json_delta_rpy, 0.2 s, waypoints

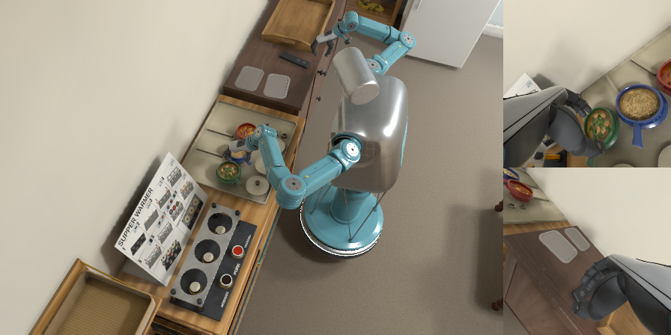R 355 -438 178, 0 0 -100, 99 16 0, 37, tips 15 21 124, 24 73 125, 7 73 125. L 524 288 138, -1 1 -100, -98 -20 0, 58, tips 15 -10 124, 24 -83 126, 7 -83 126. Base. Camera 165 1256 1579, 17 -54 -82, -94 -33 3

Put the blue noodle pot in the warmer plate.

{"right": {"position": {"x": 0.0, "y": -0.1, "z": 0.1}, "rotation": {"roll": 0.1, "pitch": 0.0, "yaw": 0.0}, "thumb": {"thumb_x": 0.1, "thumb_y": -0.2, "thumb_z": 0.0}, "index": {"index_x": 0.0, "index_y": 0.2, "index_z": 0.1}, "middle": {"middle_x": 0.0, "middle_y": 0.1, "middle_z": 0.0}}, "left": {"position": {"x": 21.2, "y": -59.2, "z": -4.0}, "rotation": {"roll": -0.7, "pitch": -0.1, "yaw": -10.5}, "thumb": {"thumb_x": 0.1, "thumb_y": -0.1, "thumb_z": 0.0}, "index": {"index_x": 0.0, "index_y": 0.2, "index_z": 0.0}}, "base": {"forward": 0.0, "left": 0.2, "turn_left": 0.0}}
